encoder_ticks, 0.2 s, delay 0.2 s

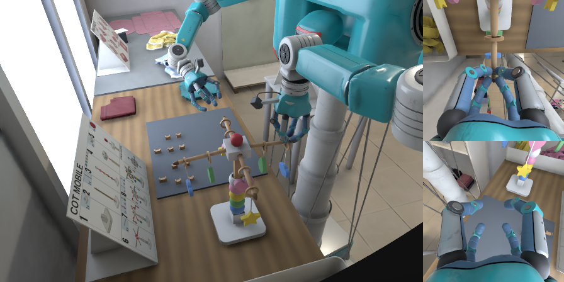R joints 40 67 -68 100 -44 53 -144, 344 -208 224, -21 82 -53, 78 -18 -60, 53, tips 0 -33 123, 33 0 123, 0 33 123, -33 0 123. L joints 73 50 -77 134 -102 86 40, 302 153 302, 3 1 -100, 52 -86 1, 13, tips 0 13 123, 12 0 122, 0 -13 122, -13 0 122. Torso joints 638. Base. Camera 706 624 771, -31 -72 -62, -90 43 -6
2498,2808,1276,3182,1551,2657,411,53,0,-33,123,33,0,123,0,33,123,-33,0,123,2884,2617,1177,3571,892,3032,2500,13,0,13,123,12,0,122,0,-13,122,-13,0,122,638,0,0,2048

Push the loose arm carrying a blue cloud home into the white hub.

2498,2808,1276,3182,1551,2657,411,53,0,-32,123,33,0,123,0,33,123,-33,0,123,2884,2617,1177,3571,892,3032,2500,23,0,19,123,19,0,123,0,-18,123,-18,0,123,638,0,0,2048
